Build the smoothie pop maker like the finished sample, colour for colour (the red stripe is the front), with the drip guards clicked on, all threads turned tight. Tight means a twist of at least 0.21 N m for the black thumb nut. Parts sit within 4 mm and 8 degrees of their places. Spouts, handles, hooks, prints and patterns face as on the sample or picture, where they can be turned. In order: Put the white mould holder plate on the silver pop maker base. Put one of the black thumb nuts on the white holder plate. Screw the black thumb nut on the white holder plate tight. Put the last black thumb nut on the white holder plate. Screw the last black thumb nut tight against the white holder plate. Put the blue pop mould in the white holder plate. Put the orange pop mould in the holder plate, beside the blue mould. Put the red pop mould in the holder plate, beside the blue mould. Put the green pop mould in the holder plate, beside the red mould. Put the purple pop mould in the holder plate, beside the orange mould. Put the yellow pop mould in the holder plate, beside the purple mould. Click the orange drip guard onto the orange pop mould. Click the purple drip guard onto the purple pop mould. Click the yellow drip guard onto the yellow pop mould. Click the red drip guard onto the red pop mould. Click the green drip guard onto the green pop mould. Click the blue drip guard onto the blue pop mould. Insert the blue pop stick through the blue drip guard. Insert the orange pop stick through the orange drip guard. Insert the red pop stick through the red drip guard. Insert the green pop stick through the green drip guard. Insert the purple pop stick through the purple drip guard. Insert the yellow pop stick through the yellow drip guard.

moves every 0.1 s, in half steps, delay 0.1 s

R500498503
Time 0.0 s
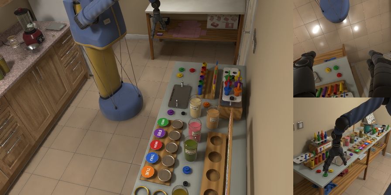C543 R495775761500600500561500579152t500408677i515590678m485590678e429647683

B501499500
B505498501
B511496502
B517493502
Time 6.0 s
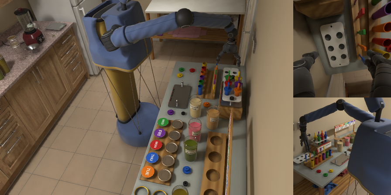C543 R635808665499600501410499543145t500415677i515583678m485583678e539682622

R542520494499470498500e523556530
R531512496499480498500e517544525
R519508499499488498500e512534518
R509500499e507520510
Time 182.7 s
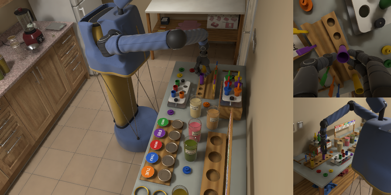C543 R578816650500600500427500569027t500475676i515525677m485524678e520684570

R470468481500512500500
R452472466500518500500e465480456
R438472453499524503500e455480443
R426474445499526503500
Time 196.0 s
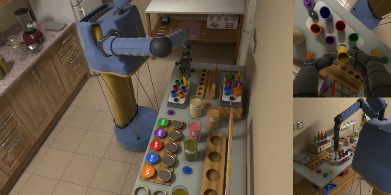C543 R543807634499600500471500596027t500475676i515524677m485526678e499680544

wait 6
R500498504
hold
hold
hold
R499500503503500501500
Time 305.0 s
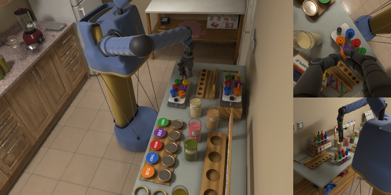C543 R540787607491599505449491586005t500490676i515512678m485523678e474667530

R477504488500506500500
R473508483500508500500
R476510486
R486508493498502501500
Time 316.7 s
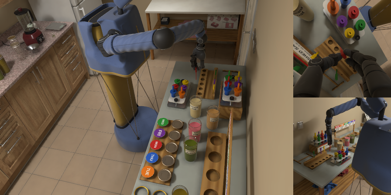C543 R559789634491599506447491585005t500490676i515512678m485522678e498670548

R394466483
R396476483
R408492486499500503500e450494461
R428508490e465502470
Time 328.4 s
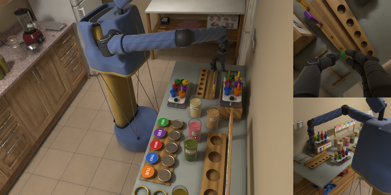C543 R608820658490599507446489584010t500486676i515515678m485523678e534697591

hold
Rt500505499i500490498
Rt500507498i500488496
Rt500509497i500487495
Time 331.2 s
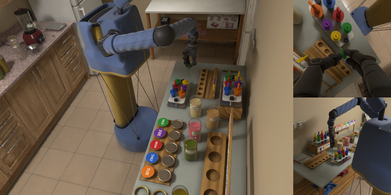C543 R546790646491599505448491585005t500490676i515512678m485523678e501669553

R428480490499500503500
R451486493
R472492497
R487496501
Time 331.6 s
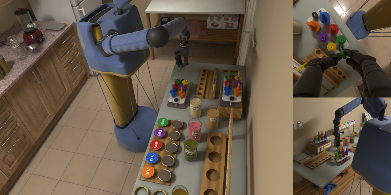C543 R535787644491599505449491585005t500490676i515512678m485523678e496666548

hold
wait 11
R500498504
hold
hold
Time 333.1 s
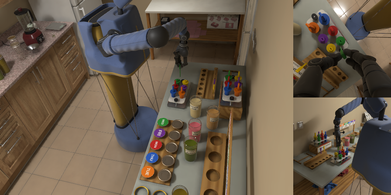C543 R535787644490599505449490585005t500490676i515512678m485523678e496666548

hold
R493498499499502498500
R487500495500506500500
R475504489502510499500
R471508484502512499500
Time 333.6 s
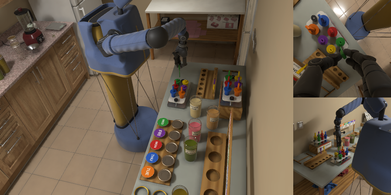C543 R531788642491599506453490588005t500490676i515512678m485523678e493667545

R474510485502508499500
R483508492
R493504499500502500500
hold
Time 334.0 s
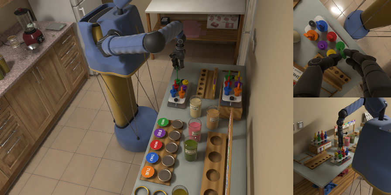C543 R528790640492599507456490589005t500490676i515512678m485523678e491670541

hold
hold
hold
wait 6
R496506502
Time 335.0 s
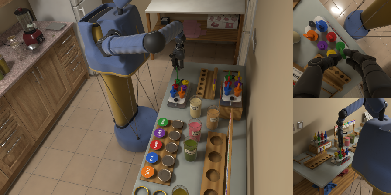C543 R528790640492599507456490589005t500490676i515512678m485523678e491670541

R496510500
R498508501e498504496
hold
hold
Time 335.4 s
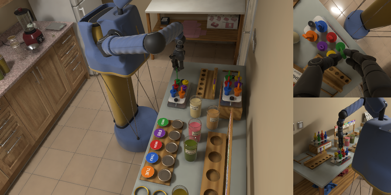C543 R528791640492599507456490589005t500490676i515512678m485523678e491670541

hold
R499504503
R499514503
R500526504500494500500
R501538506500486500500
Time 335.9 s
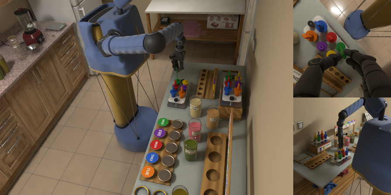C543 R528794640491599507454490588005t500490676i515512678m485523678e492672541

R499550507500480500500
R498556505500478500500e526532508
R499550503500478500500
R500540504500482500500
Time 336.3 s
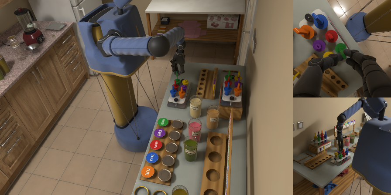C543 R528805640490599506443489582005t500490676i515512678m485523678e498679543

R499528503500488500500
R499516503499492498500
R499508503
hold
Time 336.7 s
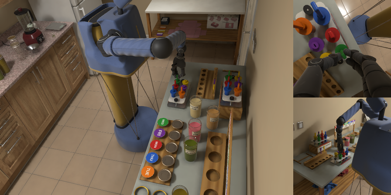C543 R528810640490599505436490576005t500490676i515512678m485523678e500682544

hold
hold
Rt500501500i500498499
R499496503500498500500t500501500i500499500
Rt500499500i500501500m500502500
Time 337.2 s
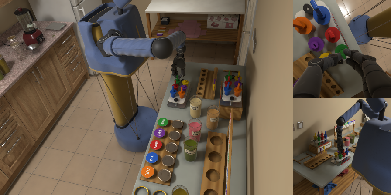C543 R528810640490599505436490576007t500489677i515513679m485523678e500682544

R499498503t500498500i500502500m500503500
Rt500496499i500503499m500505500
Rt500489499i500509499m500507500
Rt500489500m500504500
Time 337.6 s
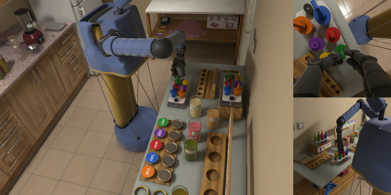C543 R528810640490599505435490576013t500486676i515515678m485526678e500682544

Ri500506500m500500501
R499496503t500497501m500496500
R499488503m500494500
R499476503
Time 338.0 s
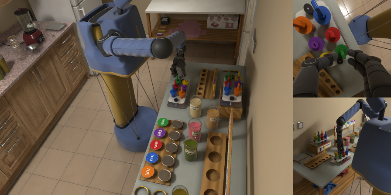C543 R528810640490599505436490576026t500476677i515522678m485526678e500681544

R503458503500496500500
R510444502500488500500
R530450498502478499500m500499500e486460508
R552468494502470499500
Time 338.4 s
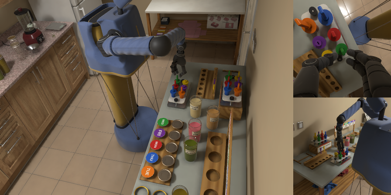C543 R530801640490599505431490572024t500476677i515522678m485523678e497674545

R570484491502466499500
R574496489502464499500
R576504488502462499500
R576508488503462497500
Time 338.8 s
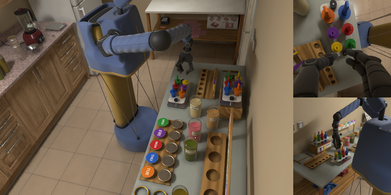C543 R544799637489599504415488552024t500476677i515522678m485523678e501672549

R574510489503462497500e523500527
R574512489503462497500e525498533
R575512491503462497500
R574512489501464497500
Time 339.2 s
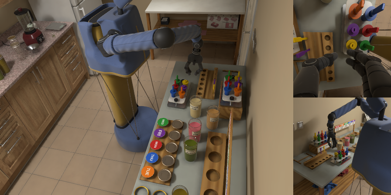C543 R561801634489599503404488526024t500476677i515522678m485523678e506672556

R575514487502464499500
R574514489504462498500
R574514489504462498500e532502543
R574512489502462499500
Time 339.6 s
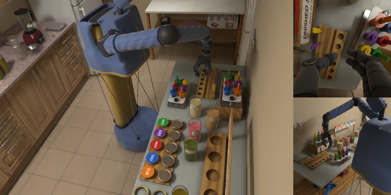C543 R579805631487599503401487495024t500476677i515522678m485523678e513673564

R575512491501462497500
R572512490501464497500
R566510491502468499500
R558510492502472499500
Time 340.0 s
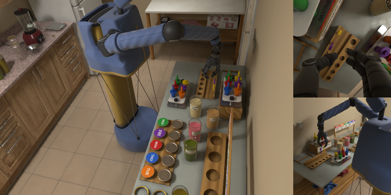C543 R594808628487599501406487469024t500476677i515522678m485523678e520674575

R541506495502480499500
R525502498501488497500
R511498500
hold
